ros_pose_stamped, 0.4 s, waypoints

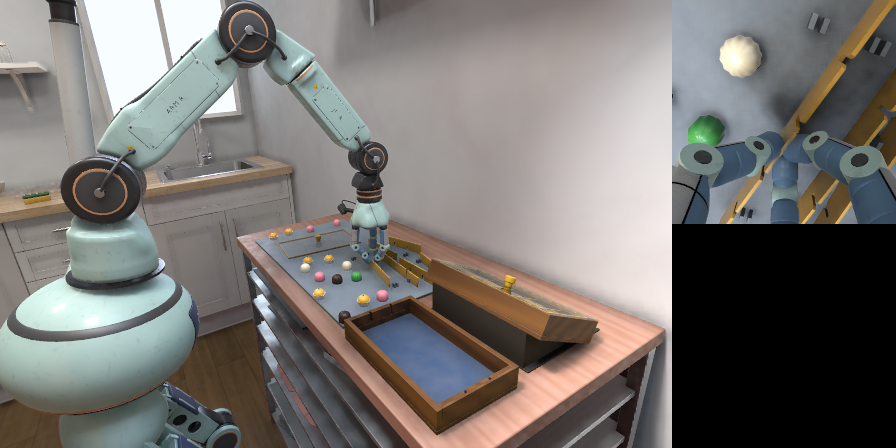R 492 -78 41, -1 0 -100, 98 -20 -1, 0, tips 0 -9 146, 5 4 145, -5 4 145. Base. Camera 28 -789 425, 44 84 -32, 87 -48 -8
pose: {position: {x: 0.4917, y: -0.0776, z: 0.0413}, orientation: {x: -0.775, y: -0.631, z: 0.006, w: 0.003}}
gripper: {position: 0.0000}
thumb: {thumb_x: 0.0000, thumb_y: -0.0088, thumb_z: 0.1458}
index: {index_x: 0.0052, index_y: 0.0043, index_z: 0.1447}
middle: {middle_x: -0.0052, middle_y: 0.0039, middle_z: 0.1452}
base: {forward: 0.0000, left: 0.0000, turn_left: 0.000}

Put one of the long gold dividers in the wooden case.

pose: {position: {x: 0.4820, y: -0.0987, z: 0.0788}, orientation: {x: -0.775, y: -0.631, z: 0.006, w: 0.003}}
gripper: {position: 0.0218}
thumb: {thumb_x: 0.0000, thumb_y: 0.0133, thumb_z: 0.1317}
index: {index_x: -0.0188, index_y: -0.0107, index_z: 0.1249}
middle: {middle_x: 0.0196, middle_y: -0.0114, middle_z: 0.1243}
base: {forward: -0.0002, left: -0.0003, turn_left: 0.000}
